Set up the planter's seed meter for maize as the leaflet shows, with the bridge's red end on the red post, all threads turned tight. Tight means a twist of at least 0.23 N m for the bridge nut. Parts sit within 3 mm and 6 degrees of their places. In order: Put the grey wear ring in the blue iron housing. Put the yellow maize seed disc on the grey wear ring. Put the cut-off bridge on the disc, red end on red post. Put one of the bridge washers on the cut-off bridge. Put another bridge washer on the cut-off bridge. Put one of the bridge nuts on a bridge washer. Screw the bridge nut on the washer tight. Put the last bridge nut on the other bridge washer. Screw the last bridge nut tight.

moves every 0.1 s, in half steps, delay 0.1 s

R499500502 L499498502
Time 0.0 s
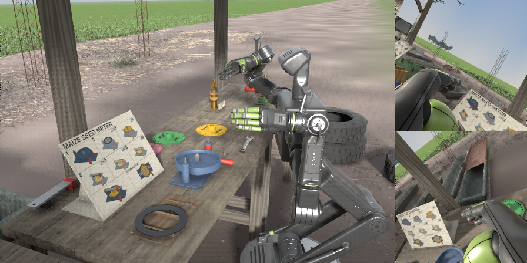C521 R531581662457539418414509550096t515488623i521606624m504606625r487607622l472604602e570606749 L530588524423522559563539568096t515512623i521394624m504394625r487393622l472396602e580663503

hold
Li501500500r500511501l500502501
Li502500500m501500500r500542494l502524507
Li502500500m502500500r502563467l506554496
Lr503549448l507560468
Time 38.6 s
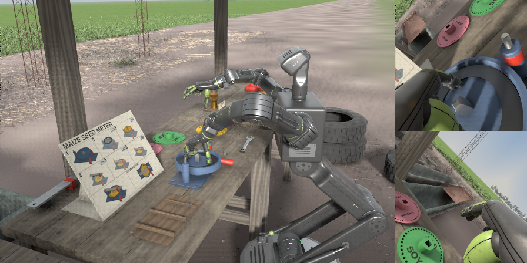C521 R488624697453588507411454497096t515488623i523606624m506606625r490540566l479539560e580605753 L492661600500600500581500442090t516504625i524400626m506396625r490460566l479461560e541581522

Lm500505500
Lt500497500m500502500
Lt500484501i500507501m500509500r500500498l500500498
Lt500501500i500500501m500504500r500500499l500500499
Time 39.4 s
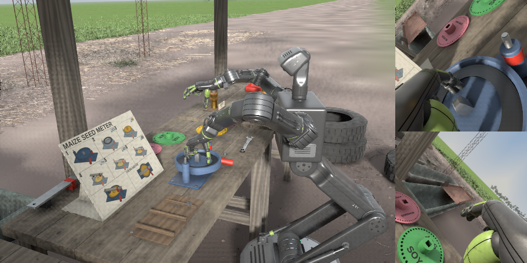C521 R488624697453588507411454497096t515488623i523606624m506606625r490540566l479539560e580605753 L492661599500600500581500442084t515503624i523404625m506405625r490460566l479461560e541581522

hold
R501490498e498494499 L501492498e498496499
R501478498e498480499 L501478498m500498501e498482499
R503462499e500464500 L500462500m500499500e500466500
R503450499e500456500 L502450501m500501500e502456501
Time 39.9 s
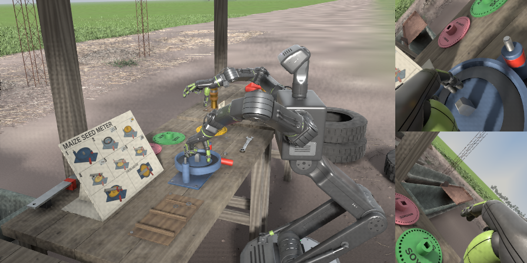C521 R488620697453588507411454497096t515488623i523606624m506606625r490540566l479539560e580603753 L492658599500600500581500442085t515503624i524404625m506402625r490460566l479461560e541579522

R503444499e498454499 L503444499m500501500e504452499
R503450499e498454499 L503448499e502454501
R502456501e500456500 L503456499e500456500
R502456501e500456500 L503456499e499458502
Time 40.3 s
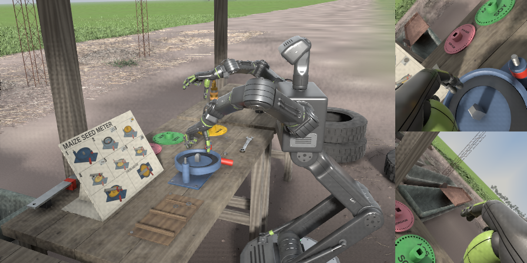C521 R488610697454588507411454497096t515488623i523606624m506606625r490540566l479539560e580594753 L492647599500600500581500442085t515503624i523404625m506403625r490460566l479461560e542569522

R503454499e498456499 L503456499e500458500
R503458499e498458499 L503458499e497458501
R503468499e500462500 L503470499e493464502
R503484499 L503484499
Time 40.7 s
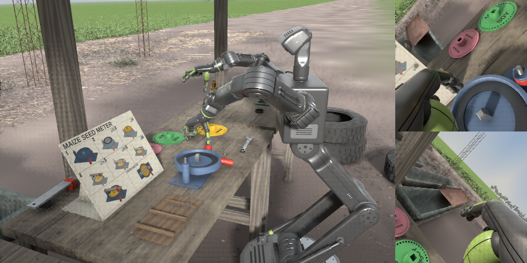C521 R488601697453588507411454497096t515488623i523606624m506606625r490540566l479539560e580584753 L492638599500600500581500442085t515503624i524404625m506403625r490460566l479461560e542560522

L501496498
hold
hold
hold
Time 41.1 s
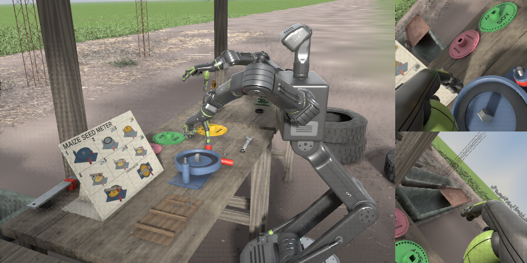C521 R488600697454588507411454497096t515488623i523606624m506606625r490540566l479539560e580582753 L492638599500600500581500442085t515503624i524404625m506403625r490460566l479461560e541558522

R500516513492512497500t500504501i500494501m500495500 L493488477503492509500
R497538527485524495500t500512501i500485501m500488500 L482482452508484520500
R499548534483528494500t500512501i500486501m500488500 L481480432510480520500
R504548537482530498500t500513500i501490500m500488500 L481480420513478517500
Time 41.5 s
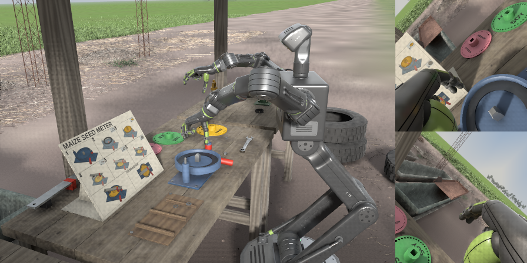C521 R488606701457590506411456510085t515496624i523594626m506598625r490540566l479539560e580583753 L489636593491600503585509448085t515503624i523404625m506403625r490460566l479461560e545560517

R509548541483532501500t500505500m500495500 L482480409514476513500
R512548544484532503500t500505500m500495500 L486482403518474510500
R516546546484532503500t500505500i500499500m500498500 L495486408518476504500
R523544544482532502500t500511500i499496500m500495500r500501498l500500498 L505492415520478498500e575580447
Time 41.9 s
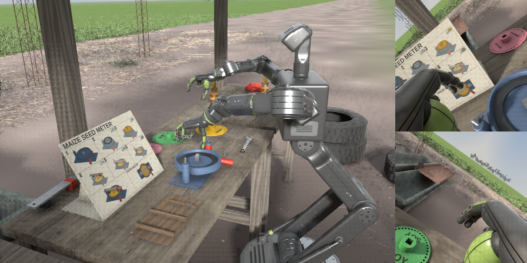C521 R489617710457590504416459536068t515505624i524588626m506589625r490540566l479539560e583588755 L486632574481597513592523467085t515503624i523404625m506403625r490460566l479461560e559571501

R528542541482530502500t500504500i500498500m500498500r500501500l501500500 L512496426520482492500e569584458
R534542537483530501500t500497500i500501500r500500501 L519500432524486485500
R540540532484532499500m500501500l500500501 L524502434525486481500
R543540529482532498500 L528504436525486481500
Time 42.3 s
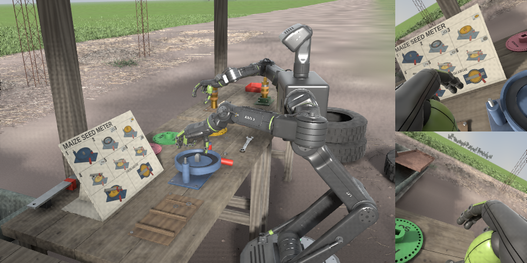C521 R496626718457590502428464560063t515509624i524587626m506587625r490540566l479539559e589593756 L489632559486595527597519482085t515503624i523404625m506403625r490460566l479461560e575589492

R545540528482532498500 L529508438527486482500
R545540528482532496500 L531512441527488482500e549590506
R544544525482530496500 L530522443527486484500e549578512
R540548524482530498500 L527532444524484485500
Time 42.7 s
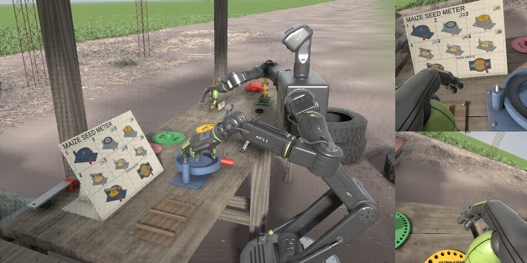C521 R506635724459591500445475579065t515507624i524587626m506587625r490540566l478539560e594595757 L495634547494589545600509495085t515503624i523404625m506403625r490460566l479461560e587611491

R535550522481532500500 L522538453521486488500
R531550521481530500500 L517538463518488491500
R528554518481530500500 L509524480511492493500
R526556517480530502500
